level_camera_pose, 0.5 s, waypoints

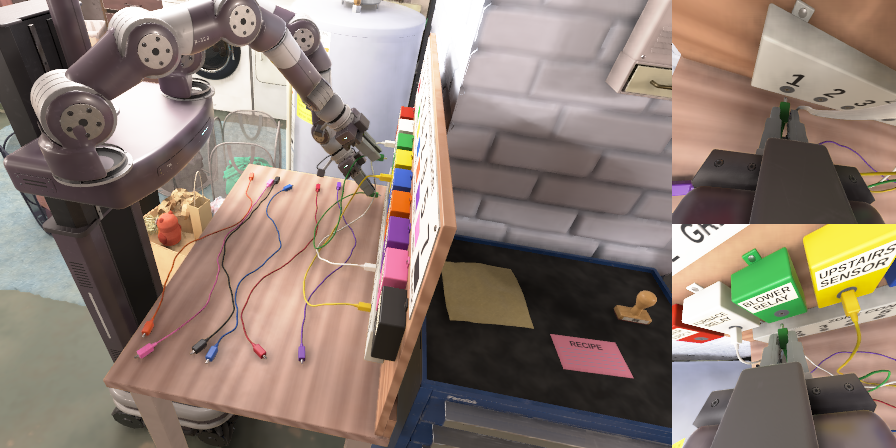R 146 515 941, 73 68 5, -17 25 -95, 13. L 160 682 1014, 67 68 -30, -17 -25 -95, 13. Base. Camera 769, 5 63 77, 100 -8 0
R537629485573568505483525405013 L540670503567568470483475405013 B500500500

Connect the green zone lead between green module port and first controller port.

R538629485573568505483525405000 L540670503567568470483475405000
